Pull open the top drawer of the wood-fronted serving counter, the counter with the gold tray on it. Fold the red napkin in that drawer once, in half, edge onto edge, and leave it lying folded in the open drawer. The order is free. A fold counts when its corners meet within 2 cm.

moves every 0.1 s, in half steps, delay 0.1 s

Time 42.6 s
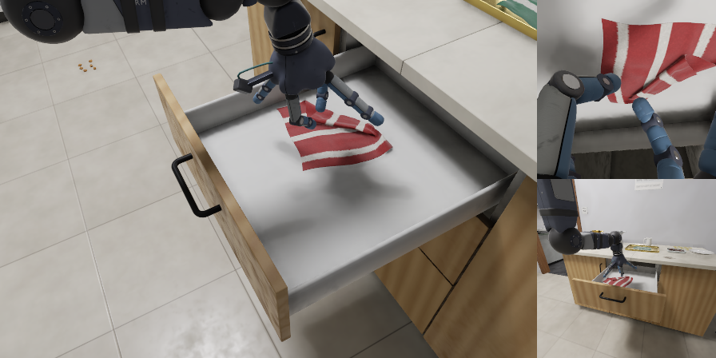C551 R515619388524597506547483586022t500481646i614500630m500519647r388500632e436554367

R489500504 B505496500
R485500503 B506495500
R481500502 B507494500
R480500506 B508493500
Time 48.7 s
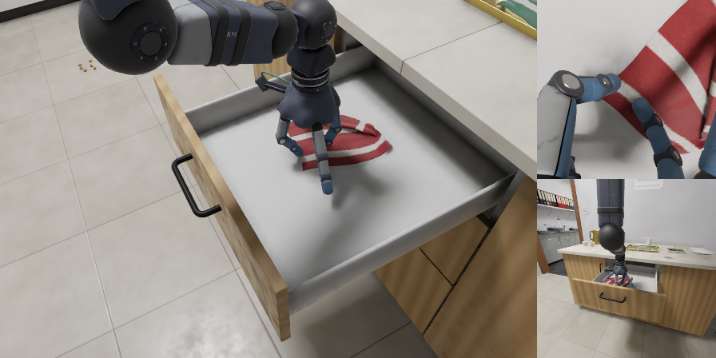C551 R512640387500600500598500522022t500481646i614500630m500519647r388500632e465552348

hold
hold
Rt500500501m500500501r497500497
Rt500504501m500497501
hold
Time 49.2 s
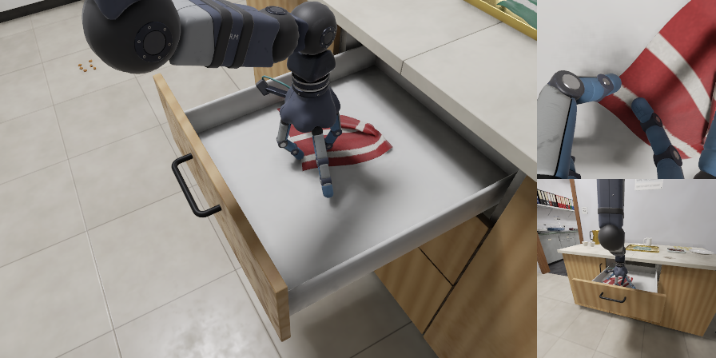C551 R513641387500600500598500522020t500482646i614500630m500518646r388500632e465552348

Rt500505500m500496500
Rt500505500m500495500
Rt500505500
Rt500505500m500496500
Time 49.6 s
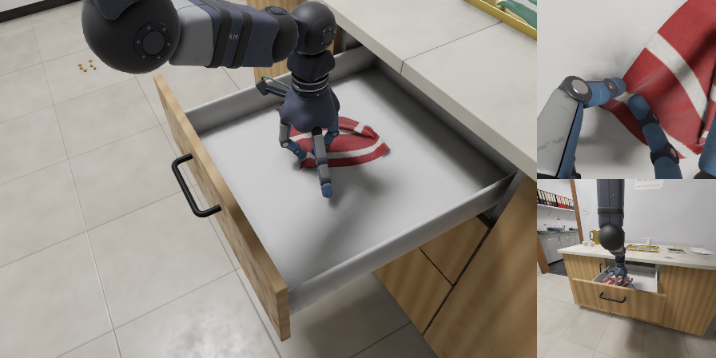C551 R512641387500600500598500522006t500489646i614500630m500512646r389500632e465552348

Rt500505500m500496500
Rt500504500m500496500
Rt500504501m500496501
Rt500505500m500496500
